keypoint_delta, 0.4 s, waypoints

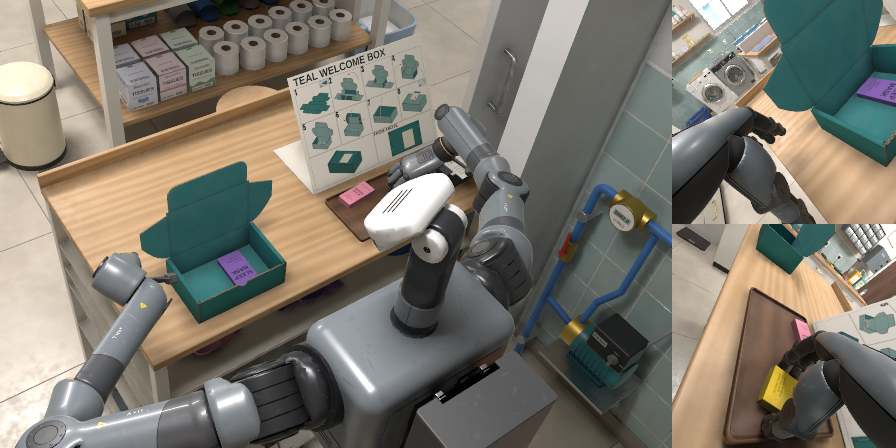R 330 1335 1376, -3 100 6, -98 -2 -18, 61, tips 17 8 124, 27 85 124, 6 85 125, -16 85 121. L -270 1233 930, 6 100 6, 32 3 -95, 96, tips 17 13 122, 29 -106 124, 6 -107 125, -18 -107 121. Base. Camera 1357, 8 73 68, 99 -10 0

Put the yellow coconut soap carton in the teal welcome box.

R501500500486499497513499502t500507500i500492500m500492500r500492500 L500500500t500500500i500500500m500500500r500500500 B500500500
